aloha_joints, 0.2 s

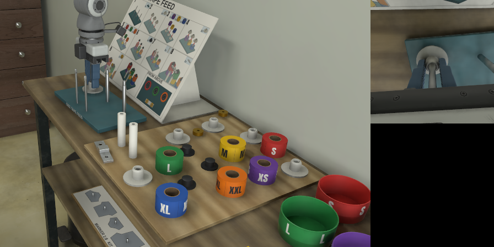R joints -14 39 126 -1 16 10, 462 97 860, -1 -1 -100, 8 -100 1, 23. Torso joints 571. Camera 41 -984 1319, 51 73 -45, 84 -54 7
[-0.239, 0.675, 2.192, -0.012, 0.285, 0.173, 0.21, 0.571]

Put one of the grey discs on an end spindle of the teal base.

[-0.239, 0.682, 2.190, -0.012, 0.279, 0.173, 0.35, 0.571]
